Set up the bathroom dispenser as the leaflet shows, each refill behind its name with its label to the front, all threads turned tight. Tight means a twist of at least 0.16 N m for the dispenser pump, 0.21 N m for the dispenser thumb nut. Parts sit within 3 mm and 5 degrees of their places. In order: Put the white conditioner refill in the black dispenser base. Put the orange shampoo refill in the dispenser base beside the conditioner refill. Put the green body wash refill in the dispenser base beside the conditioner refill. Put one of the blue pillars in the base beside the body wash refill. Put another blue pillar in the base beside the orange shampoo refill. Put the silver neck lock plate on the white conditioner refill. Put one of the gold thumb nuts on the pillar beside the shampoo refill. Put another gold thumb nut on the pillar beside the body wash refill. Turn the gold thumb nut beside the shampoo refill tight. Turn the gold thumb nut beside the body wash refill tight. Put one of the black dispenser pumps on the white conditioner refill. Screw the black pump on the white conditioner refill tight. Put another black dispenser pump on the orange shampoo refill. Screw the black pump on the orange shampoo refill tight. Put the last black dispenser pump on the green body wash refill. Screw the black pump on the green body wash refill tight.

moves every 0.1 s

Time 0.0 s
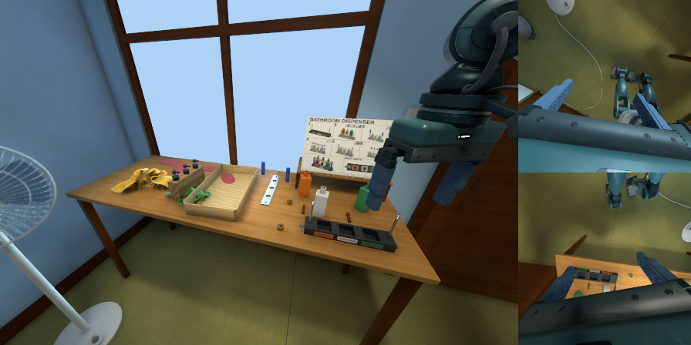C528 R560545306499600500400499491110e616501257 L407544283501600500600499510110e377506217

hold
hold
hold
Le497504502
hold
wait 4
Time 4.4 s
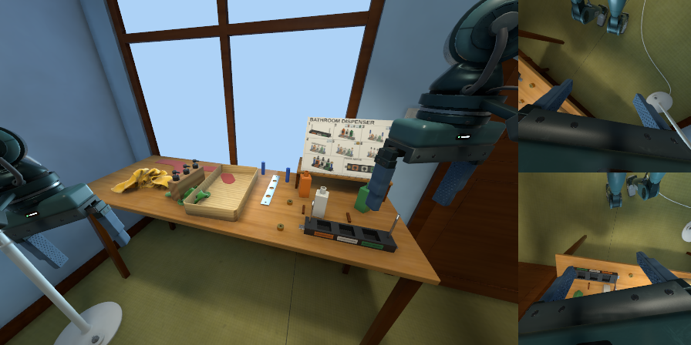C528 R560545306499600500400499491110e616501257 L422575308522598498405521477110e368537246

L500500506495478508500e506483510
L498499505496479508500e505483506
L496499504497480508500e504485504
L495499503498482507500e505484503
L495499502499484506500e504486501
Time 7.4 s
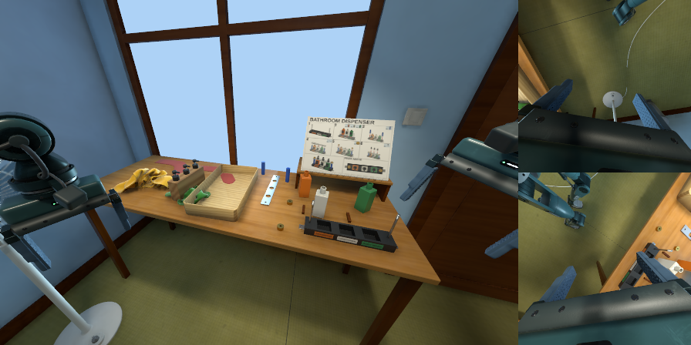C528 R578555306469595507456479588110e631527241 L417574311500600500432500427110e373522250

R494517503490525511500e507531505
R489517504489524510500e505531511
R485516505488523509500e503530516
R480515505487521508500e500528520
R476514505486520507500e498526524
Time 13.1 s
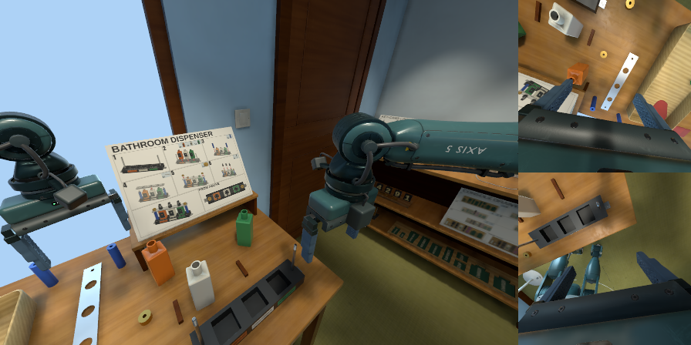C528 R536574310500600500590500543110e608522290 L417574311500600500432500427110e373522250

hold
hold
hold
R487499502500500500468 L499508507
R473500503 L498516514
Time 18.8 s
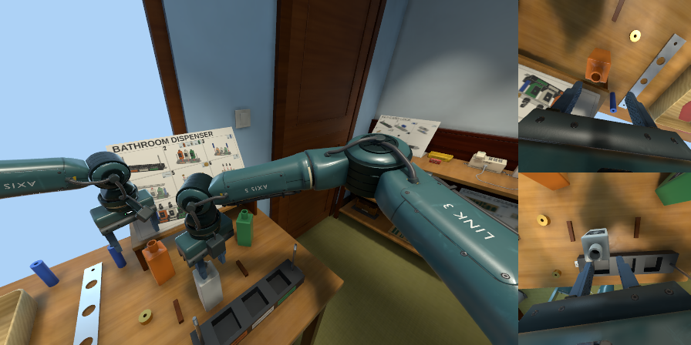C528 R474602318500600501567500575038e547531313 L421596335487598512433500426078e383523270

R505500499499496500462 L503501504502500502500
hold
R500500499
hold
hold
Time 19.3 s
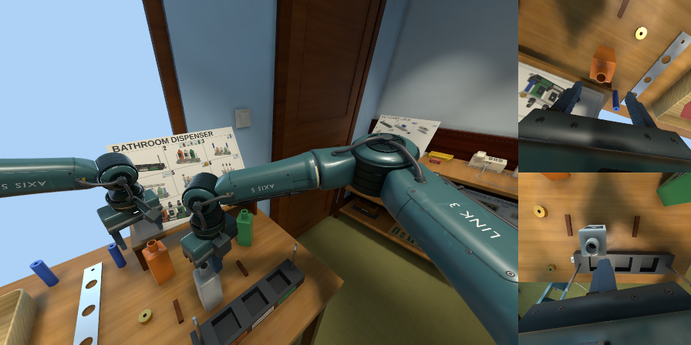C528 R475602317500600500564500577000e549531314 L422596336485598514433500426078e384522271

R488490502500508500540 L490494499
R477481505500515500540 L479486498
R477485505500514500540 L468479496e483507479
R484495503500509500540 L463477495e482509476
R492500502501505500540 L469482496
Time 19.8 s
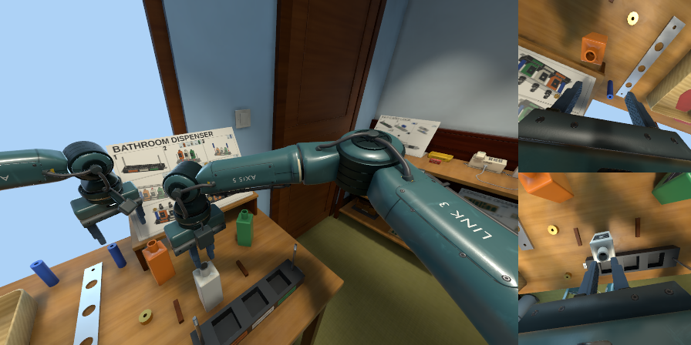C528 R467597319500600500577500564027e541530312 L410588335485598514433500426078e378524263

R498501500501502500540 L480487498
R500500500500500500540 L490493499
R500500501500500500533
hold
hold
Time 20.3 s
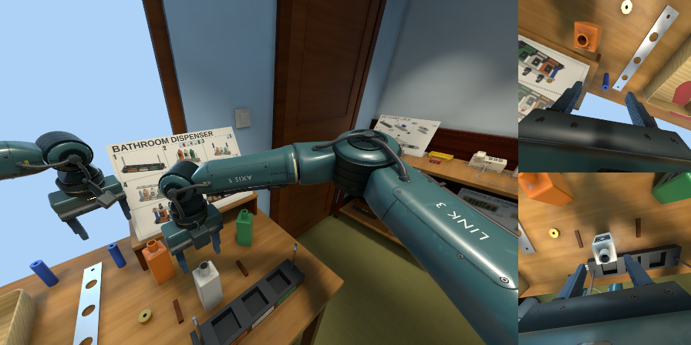C528 R466597319500600500578500563072e540529312 L404584334485598513433500426078e376524260

hold
hold
R500502500
R500509500
R500518500499499500500
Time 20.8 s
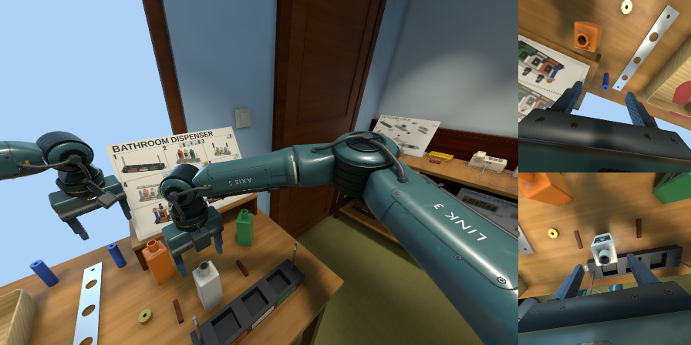C528 R466599319500600500578500563078e540530312 L404584334485598513433500426078e376524260

R500526500
R500530500
R500532500
R500530500
R500522500
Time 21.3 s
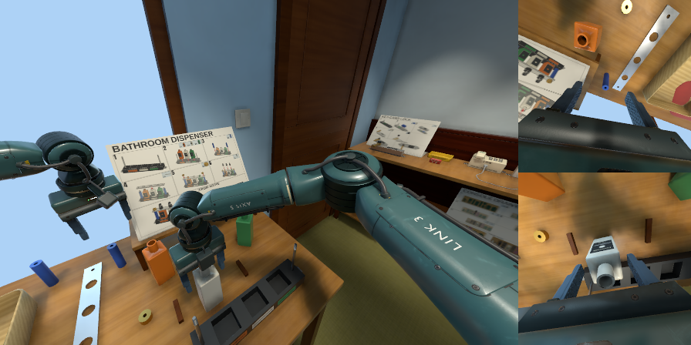C528 R466615319500600499577500564078e538539313 L404584334485598513433500426078e376524260

R500513500
R500506500
hold
hold
R500500500500500500460
R500500500500500500460
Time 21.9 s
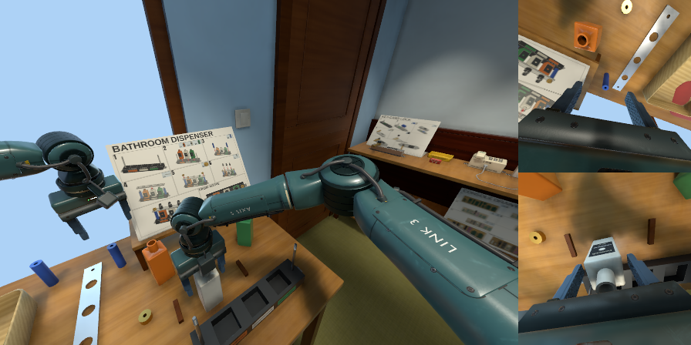C528 R466617319500600500577500564077e538540313 L404584334485598513433500426078e376524260

R500500500500500500460
R500500500500500500460
R500500500500500500460
R500500500500500500460
R500500500500500500490
R500500500500500500490
R500500500500500500490
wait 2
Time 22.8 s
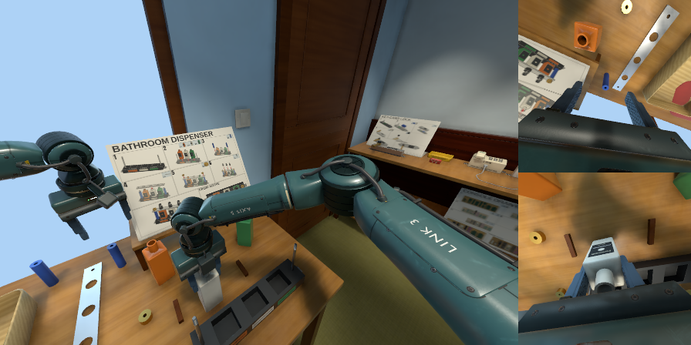C528 R466617319500600500577500563052e538541313 L404584334485598513433500426078e376524260

hold
hold
R500487500 L508504502501500501500
R500474500 L518508504
R502466500500496500500 L527512506501500501500
R506467499500490500500 L531514506502500502500
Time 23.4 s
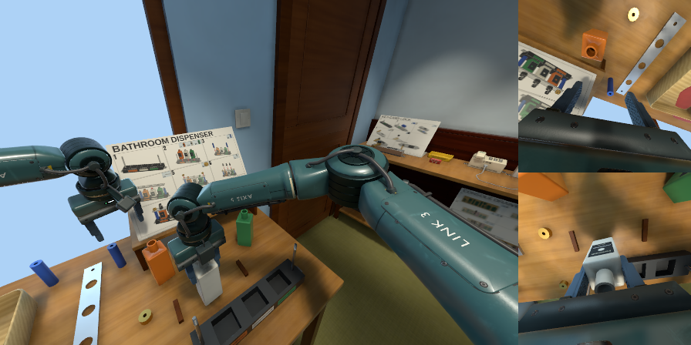C528 R467607319500600499575500567052e539536313 L412588336483597515433500426078e379524264

R511474498500486500500 L534516507503500502500
R517483496500484500500 L532516507502500502500
R521490495500483500500 L521515505
R523493496500482500500 L508514502
R523495495500482500500
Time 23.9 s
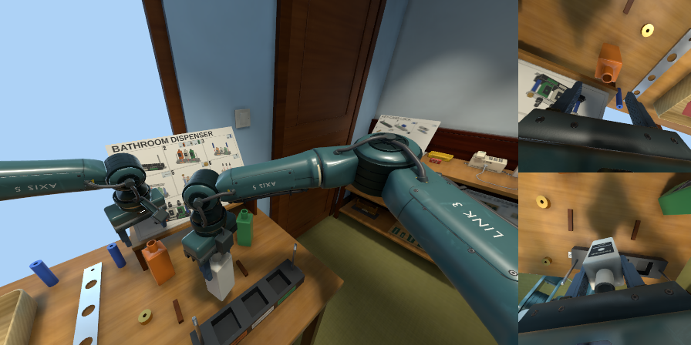C528 R477600317500600500551500586052e550531314 L423596338481597517433500426078e385524273

R524496495500483499500 L499503499
R524496495500483499500
R524496495500482500500
R524497495500482500500
R524498496500483500500
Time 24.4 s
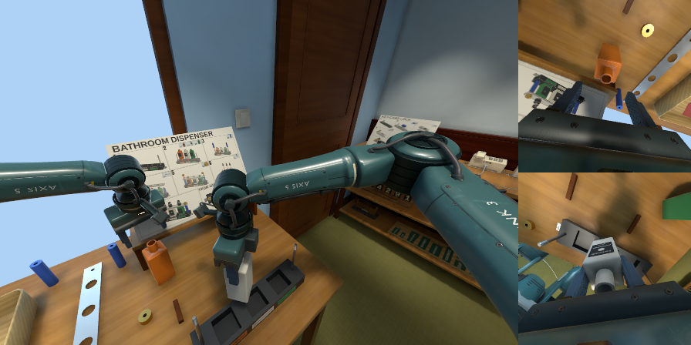C528 R490599314500600500520500598052e563530314 L423596338481597517433500426078e385525273

R523499496500483500500e522498497
R521502496500484500500e520499497
R514508497500489499500e513503499 L500500500
R506512498499491499500e504507501
R501508500499478499500e501506501
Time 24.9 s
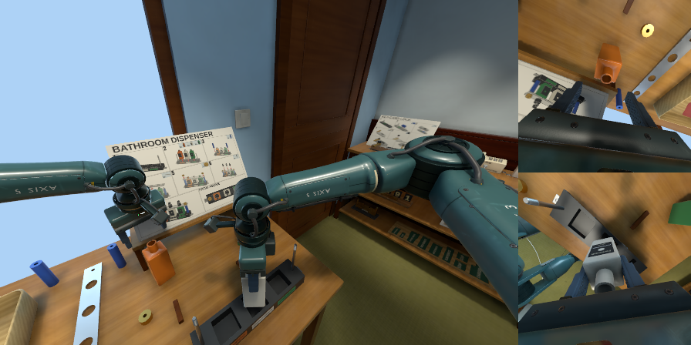C528 R497603313500600500495500600052e571532313 L423597338481597517433500426078e385525273

R500502500500461500500e501506501
R500499500500452500500
R500499500500451500500
R500499500500451499500
R500499500500450499500e500501500
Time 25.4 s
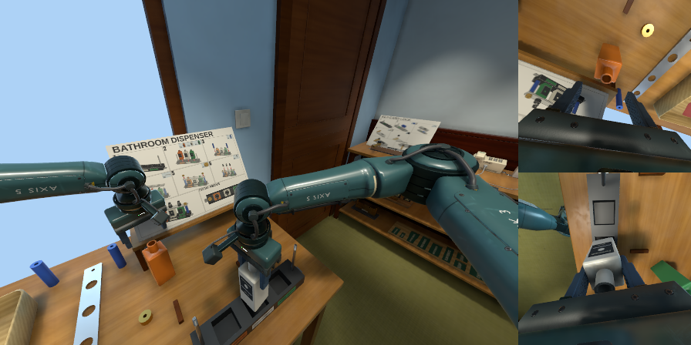C528 R497603313500600500420500560052e571535313 L423597338481597517433500426078e385525273

R500499500500450499500
R500499500499450499500
R500499500499450500500
R500499500500451500500
R500499500500451499500e500499500
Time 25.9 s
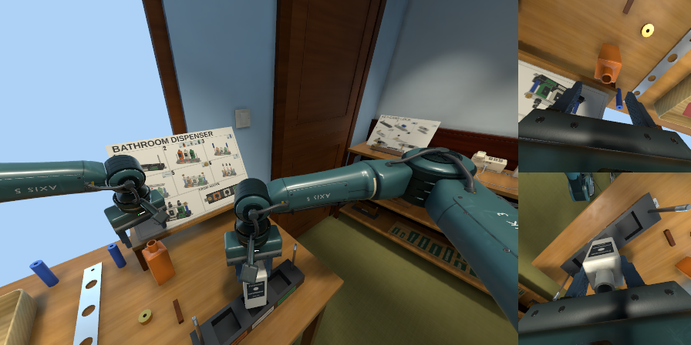C528 R497603313500600500404500473052e572537313 L423597338481597517433500426078e385525273

R500499499500454499500
R499499500500470500500
R500499500
R500499500500498500500
hold
hold
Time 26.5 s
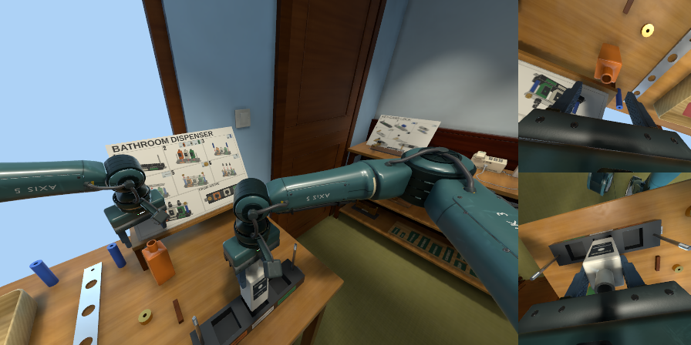C528 R497603313500600500419500441052e572537313 L423596338481597517433500426078e385525273

hold
R500501500
R500503500
R501505500
R501505501
R501505501
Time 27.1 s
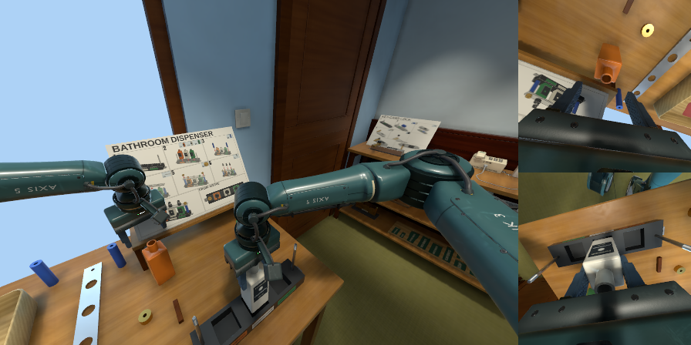C528 R497605313500600500419500441052e572538314 L423596338481597517433500426078e385525273

R500505500
R500505500
R500504500
R500504500
R500504500
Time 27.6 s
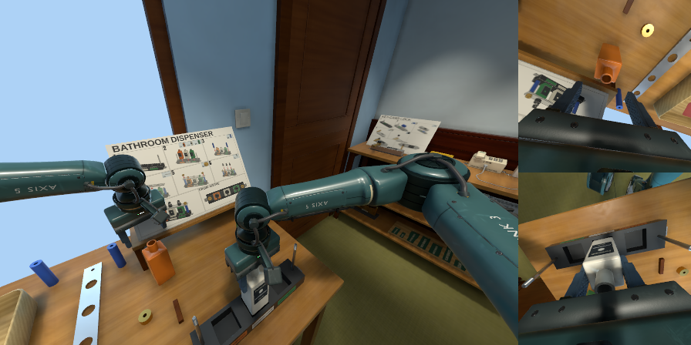C528 R498608313500600500419500441052e572540314 L423596338481597517433500426078e385525273

R500505500
R500505500
R500505500
R500504500
R500504500
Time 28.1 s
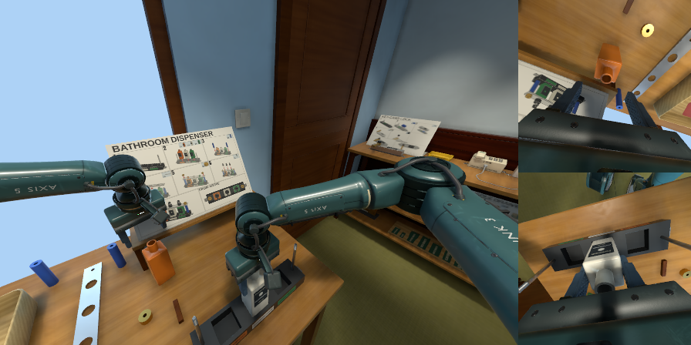C528 R498611313500600500419500441052e571541314 L423596338481597517433500426078e385525273

R500504500
R500505500
R500505500
R500504500
R500504500
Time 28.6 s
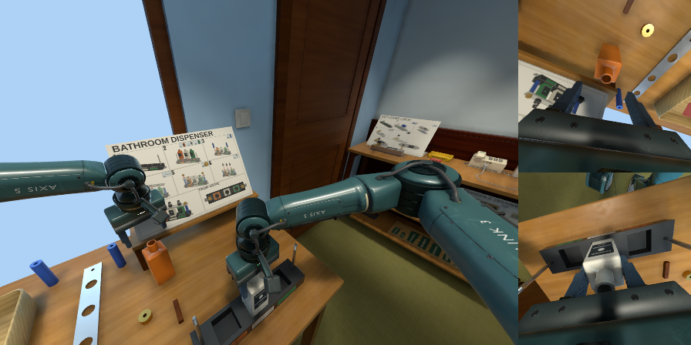C528 R498614313500600500419500441052e571543314 L423596338481597517433500426078e385525273

R500504499
R500505499
R500503500
R500501500
hold
hold
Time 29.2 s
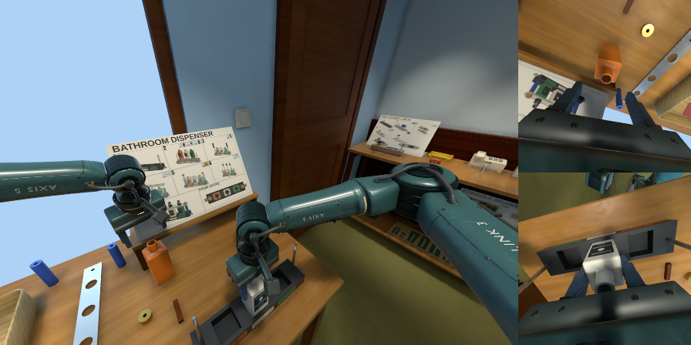C528 R498616313500600500419500441052e571544314 L423596338481597517433500426078e385525273

R500501500500500500511
hold
hold
hold
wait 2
L502509498e502499502
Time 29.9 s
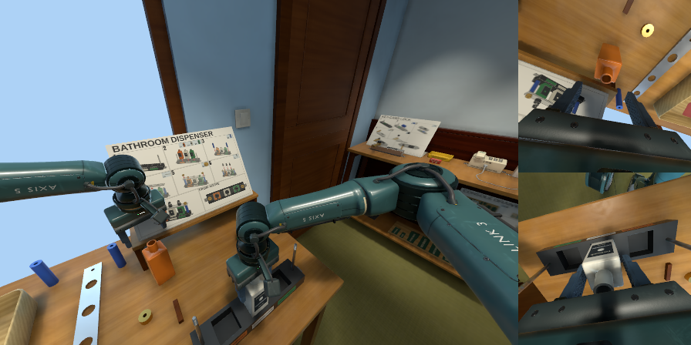C528 R498616313500600500419500441063e571544314 L423596338481597517433500426078e385525273

L503519496501500501500
L502527497
L501531499
L500533500
L500531500
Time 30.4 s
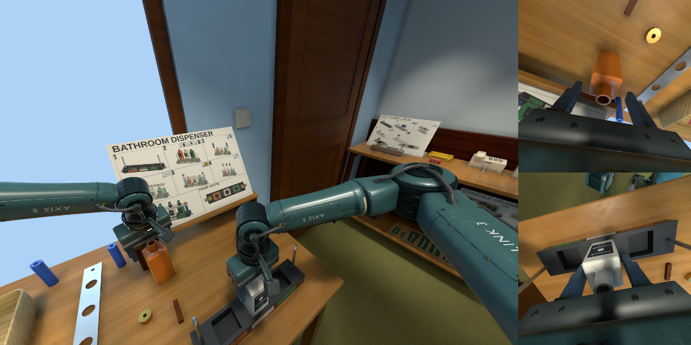C528 R498616313500600500419500441063e571544314 L424610337480596518433500426078e386529276

L500523500
L500514500
L500506500
hold
hold
